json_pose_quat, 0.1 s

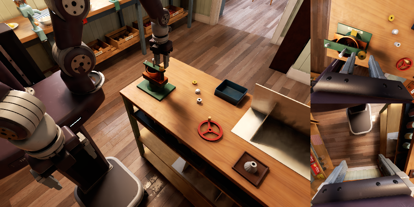R 286 -9 265, 0 0 -100, 0 100 0, 94. L 112 546 194, 0 1 -100, 100 9 0, 40. Base. Camera 579 22 693, -48 46 -75, 75 66 -7
{"right": {"position": [0.286, -0.009, 0.265], "rotation": [0.001, 0.000, -1.000, 0.001], "gripper": 0.094}, "left": {"position": [0.112, 0.546, 0.194], "rotation": [0.003, -0.674, -0.739, 0.000], "gripper": 0.040}, "base": [0.000, 0.000, 0.000]}

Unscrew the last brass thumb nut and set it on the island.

{"left": {"position": [0.112, 0.546, 0.191], "rotation": [0.003, -0.673, -0.740, 0.000]}}
